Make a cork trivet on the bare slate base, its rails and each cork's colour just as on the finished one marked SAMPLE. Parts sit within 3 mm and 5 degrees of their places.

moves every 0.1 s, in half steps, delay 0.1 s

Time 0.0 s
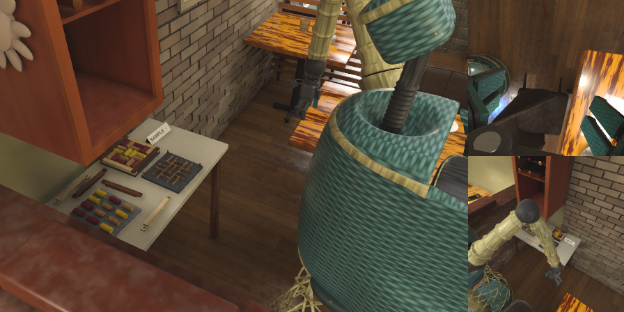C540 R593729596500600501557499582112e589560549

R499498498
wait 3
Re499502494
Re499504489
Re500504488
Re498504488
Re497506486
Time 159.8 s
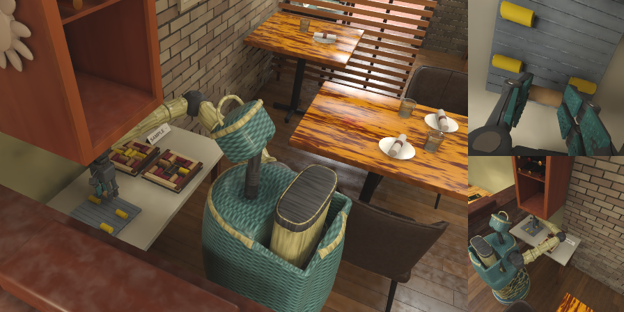C540 R391781516499600499413499550048e472728605

R594504565501498497500e592504562
R594504565e595510558
R594504565e599510553
R594504565e603510549
R593504564e609510546
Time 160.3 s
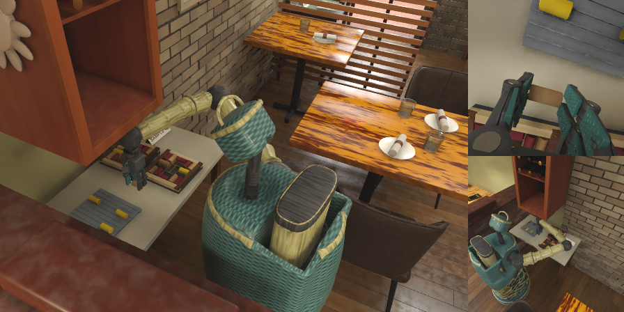C540 R416782533499600500413499549048e498730622

R593506563e613514541
R594504565499498498500e618512534
R594504565e625514530
R590502563e621514522
R576504552e603516515
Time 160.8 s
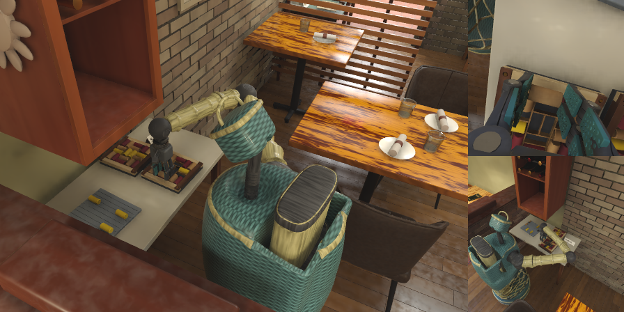C540 R442783551499600499412499548048e530734633

R558502539501500497500
R537502526
R521500514
R510500506
hold
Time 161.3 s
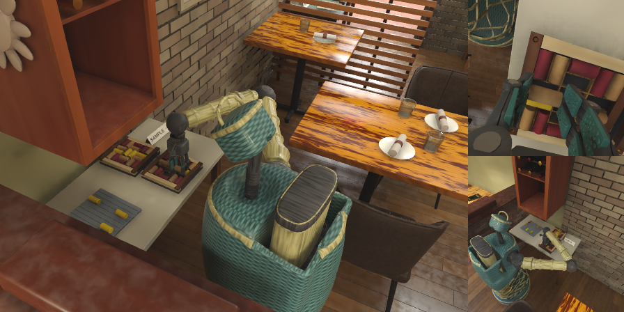C540 R456783560500600499412500548048e550736635

hold
hold
R498514501
R498526501
R500530500
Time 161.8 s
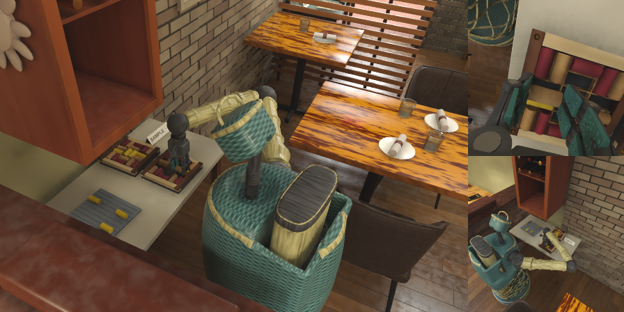C540 R456785561500600499412500548048e550736635

R501524497
R499518498
R500512500e497512499
R500506500
R502502499500500500510
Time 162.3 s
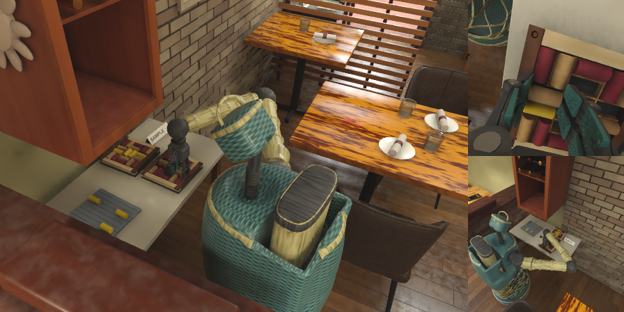C540 R456791561500600499412500548048e550739635

R499500498500500500506
R499500498
hold
R500498500
R499486498
R496474493
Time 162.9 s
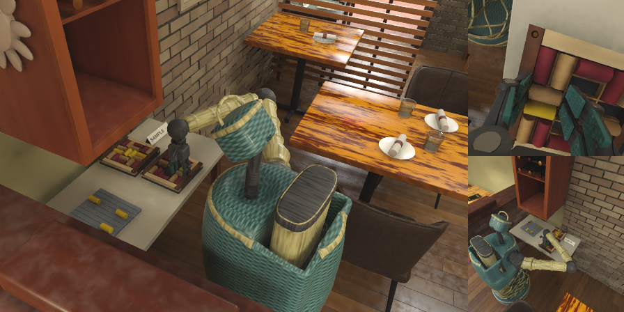C540 R456791561500600499412500548054e550739635

R480470475
R459474454500500500506e429482495
R438486431e390482486
R428496416e371484479
R422500410500502500500e364488471
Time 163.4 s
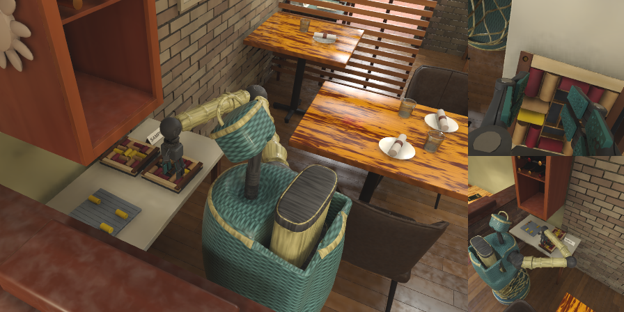C540 R448785552500600499412500548060e536735634

R422502410e369488464
R422504410e375488458
R422506410e378490450
R422506410e385492446
R424504409498502501500e387496438
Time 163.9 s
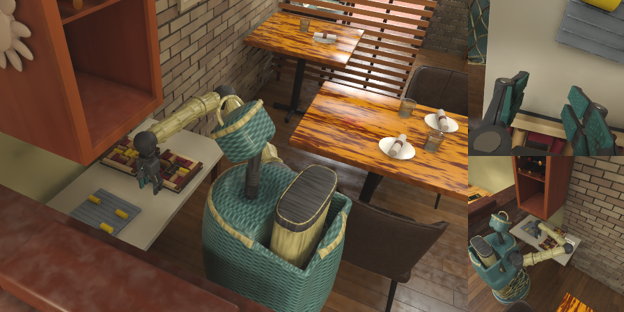C540 R427785527501600500413501549060e500731623

R424504409e395496436
R424504414499502503500e403494434
R436504428e419500439
R452502444e443498453
R469502464e465498469
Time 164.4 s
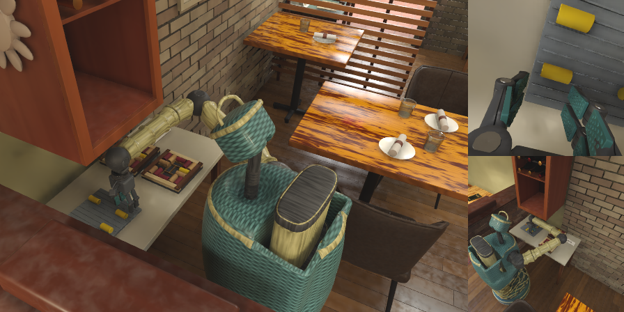C540 R407787504501600500414501550060e472730606

R482500480e482498483
R491500491e492502493
Re496506497
hold
hold
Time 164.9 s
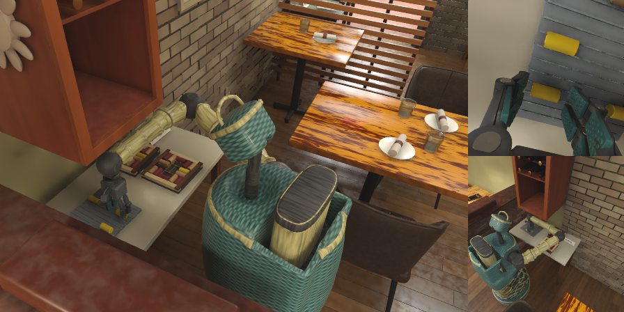C540 R402787499500600499414501550060e467730601

R501510502
R501520502
R501524502
R500522500
R500514500
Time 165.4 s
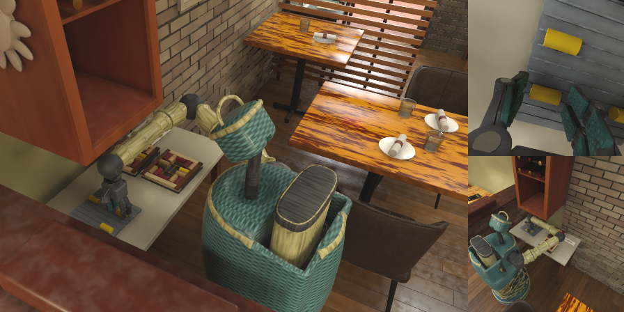C540 R402790499500600499414500550060e467731601

R500506500500500500479
R500502500
hold
hold
R500498500
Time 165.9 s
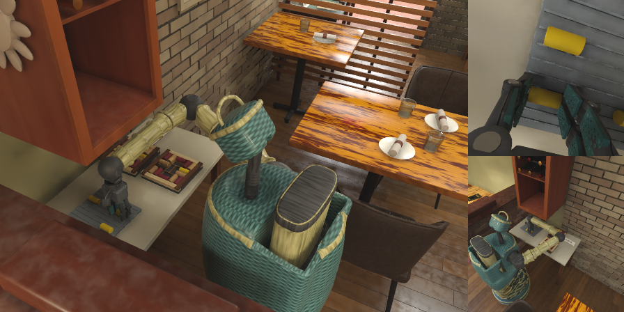C540 R402792499500600499414501550048e467732601

R500486500e499498498
R501472502e503492501
R505454513e514482509
R513444532e532470521
R527456567e559478543
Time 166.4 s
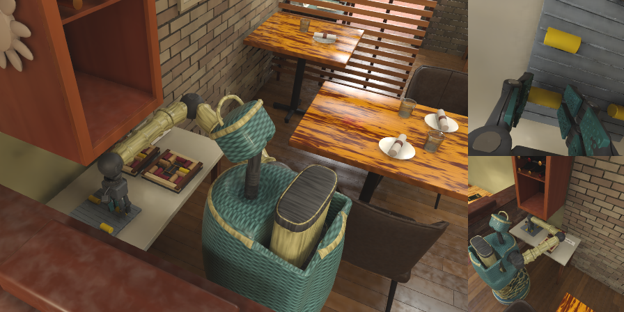C540 R403787500500600499414500550048e468730602

R539476597e583496562
R544494612e596512569
R544504612501498497500e599516565
R544506611e600518560
R543506613502498499500e604516553
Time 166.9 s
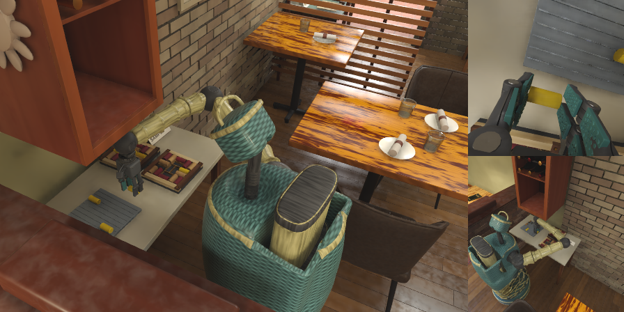C540 R413781525500600498413501550048e490729618

R544506612e605516548
R544506612e607516543
R543506611e606516536
R542506607502498499500e599514528
R536504592e584512521
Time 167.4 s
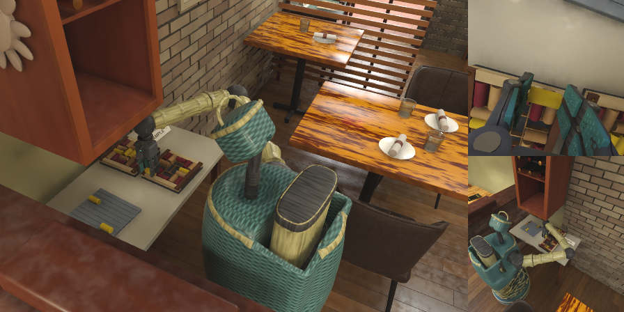C540 R425783556500600499413500549048e519734630

R528504569e561510513
R516502543e538504507
R509502525e517504502
R503500510
R501500502
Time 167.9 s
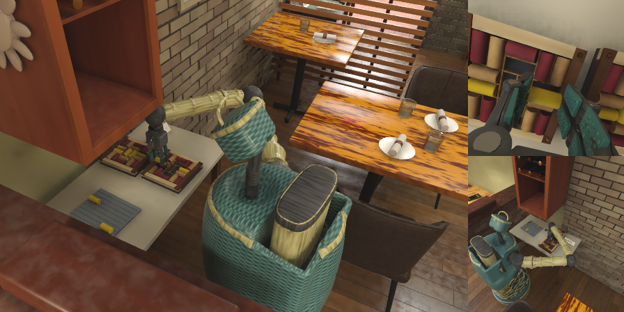C540 R431783573500600499412500548048e535736634

hold
hold
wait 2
R499514498
R497528499
R497532499
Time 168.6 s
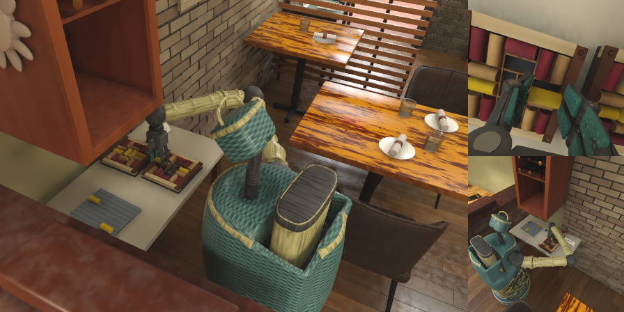C540 R431785573500600499412500548048e535737634

R498526501498500501500
R500518500
R500514500
R499508498
R499504498500500500510
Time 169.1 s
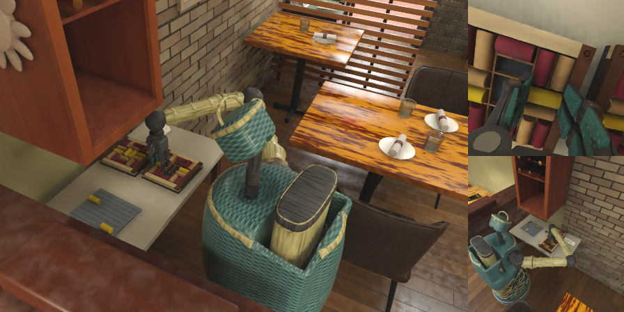C540 R431791574500600499412500548048e535739634

R499500498500500500506
hold
hold
R502498499
R500488500e500500500
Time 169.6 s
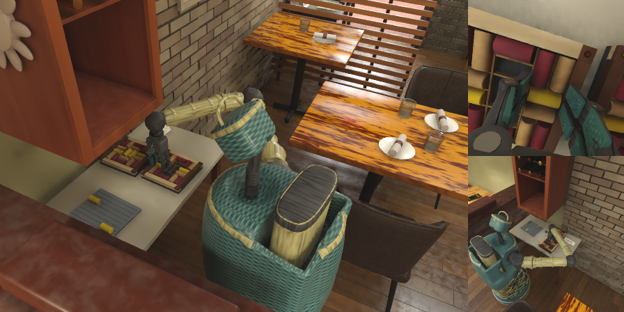C540 R431792573500600499412501548054e535739634

R495474496e489496497
R480468479e469486494
R460468463502500499506e441482488
R436478444e413484481
R421492429e395488473
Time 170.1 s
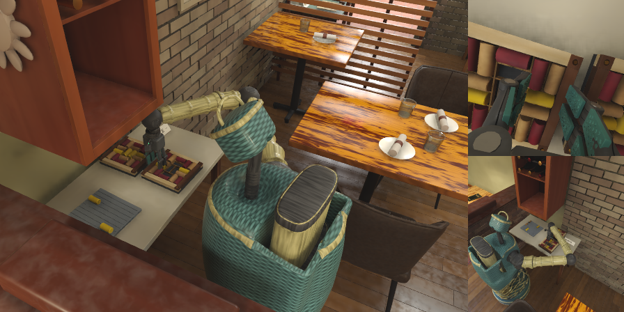C540 R427786570500600499412501548055e529737633

R414502424500502500500e389492466
R414504424e393490462
R415504423e395494457
R415504423e400498454
R414504424499502503500e401496447
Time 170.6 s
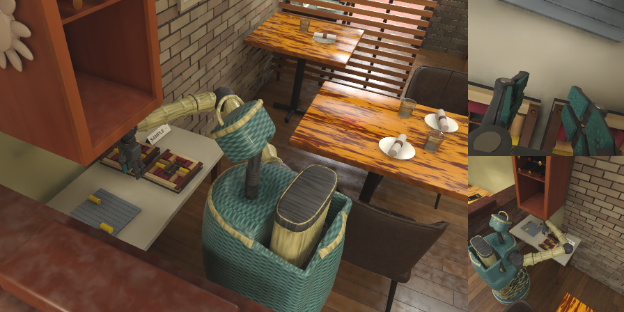C540 R404785550501600499413501549060e499734623

R414502424e403496441
R415502423e409500440
R417504426e414498437
R430504438e429498443
R447502451e446500454
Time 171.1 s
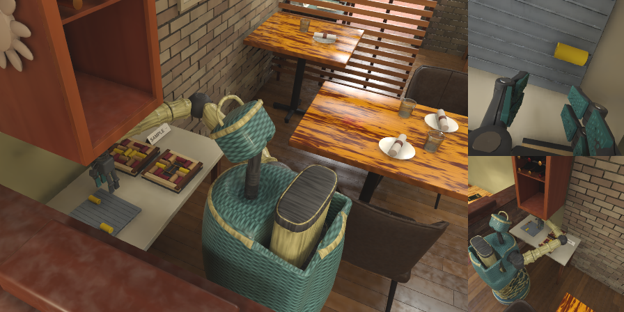C540 R381786529501600499413501550060e473733607

R466502471e466502471
R480502484e483502484
R492500493
hold
R500498500500502500500
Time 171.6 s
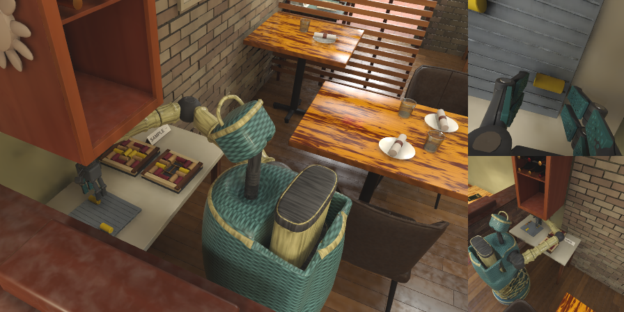C540 R372787521500600499413501550060e464733599

R500500500
hold
R500502500
R500512500
R499522498
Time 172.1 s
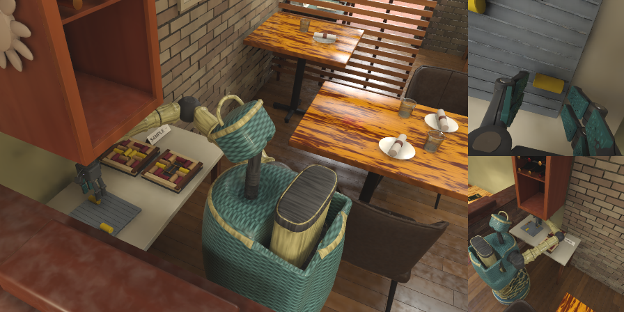C540 R372787521500600499414501550060e464733599

R499526498
R500522500e498516501
R500514500
R500508500500500500479
hold
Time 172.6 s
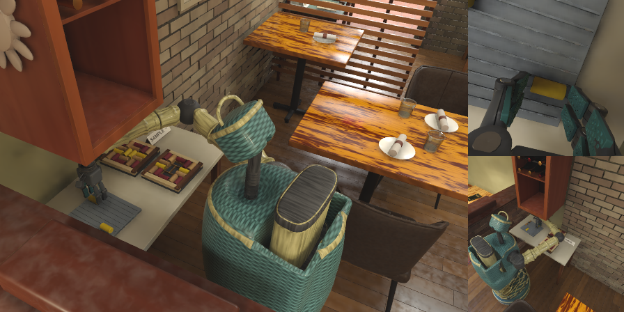C540 R372793521500600499414501550060e464736599

hold
hold
R499496498
R499486498
R503472501
